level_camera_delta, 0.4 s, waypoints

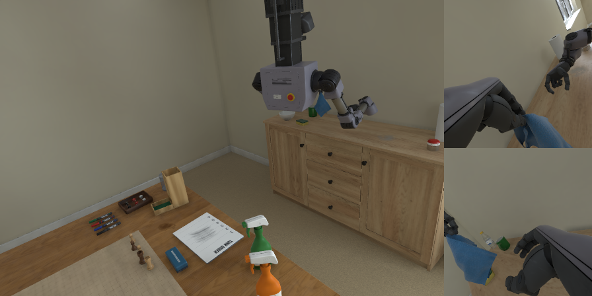R 839 725 2092, -78 32 54, 57 0 82, 45, tips 15 17 124, 23 77 125, 5 77 125, -11 40 66, -27 38 60. L 703 584 2231, 25 97 -1, -97 25 2, 0, tips 14 -38 125, 21 -50 126, 5 -49 126, -12 -43 56, -28 -40 51. Base. Camera 1737, -6 39 92, 99 16 0

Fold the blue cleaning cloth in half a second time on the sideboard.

R500500500500500500500t500500500i500499500m500500500r500500500l500500499 L500500500t505463482i498519491m500519488r500501500l500500500 B500500500
